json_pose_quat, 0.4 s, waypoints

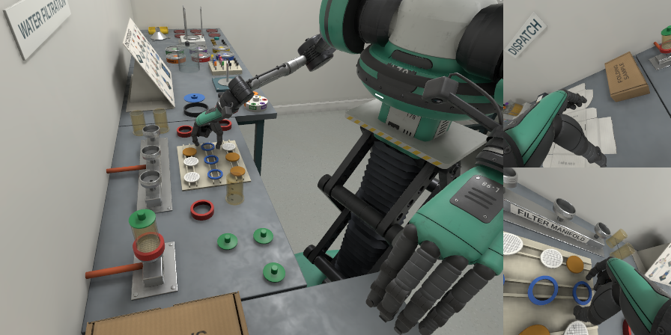R 320 -456 27, 1 -1 -100, 71 -70 2, 36, tips 15 12 124, 16 82 125, 7 44 74, -10 40 66, -21 39 60. L 440 270 287, 1 0 -100, -100 0 -1, 96, tips 15 12 123, 21 -106 124, 4 -106 125, -13 -107 122, -28 -104 102. Camera 714 330 585, -48 -64 -60, -82 57 3
{"right": {"position": [0.320, -0.456, 0.027], "rotation": [0.008, 0.922, 0.386, 0.003], "gripper": 0.036, "thumb": [0.015, 0.012, 0.124], "index": [0.016, 0.082, 0.125], "middle": [0.007, 0.044, 0.074], "ring": [-0.010, 0.040, 0.066], "little": [-0.021, 0.039, 0.060]}, "left": {"position": [0.440, 0.270, 0.287], "rotation": [0.004, -0.707, 0.707, -0.002], "gripper": 0.096, "thumb": [0.015, 0.012, 0.123], "index": [0.021, -0.106, 0.124], "middle": [0.004, -0.106, 0.125], "ring": [-0.013, -0.107, 0.122], "little": [-0.028, -0.104, 0.102]}}

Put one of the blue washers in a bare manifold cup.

{"right": {"position": [0.320, -0.456, 0.019], "rotation": [0.008, 0.924, 0.383, 0.003], "middle": [0.007, 0.044, 0.075], "ring": [-0.011, 0.040, 0.066]}}
